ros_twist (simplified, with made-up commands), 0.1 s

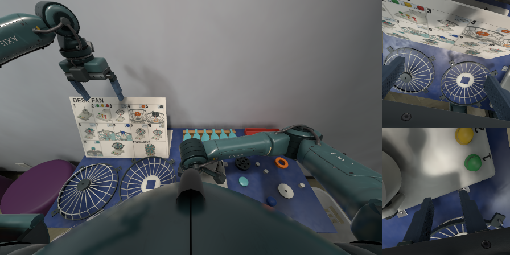R 272 -5 896, -1 -1 -100, -98 18 1, 36. L 490 309 1127, -1 1 -100, -1 -100 -1, 110. Base. Head 0 48. Camera 108 0 1388, 67 0 -74, 0 -100 0

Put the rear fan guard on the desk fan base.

right_twist: {linear: {x: 0.134, y: 0.149, z: -0.035}, angular: {x: 0.00, y: 0.00, z: -1.99}}
right_gripper: {position: 0.036}
left_twist: {linear: {x: 0.000, y: 0.000, z: 0.000}, angular: {x: 0.00, y: 0.00, z: 0.00}}
left_gripper: {position: 0.110}
cmd_vel: {linear: {x: 0.000, y: 0.000}, angular: {z: 0.00}}
head: {pan: 0.00, tilt: 0.00}
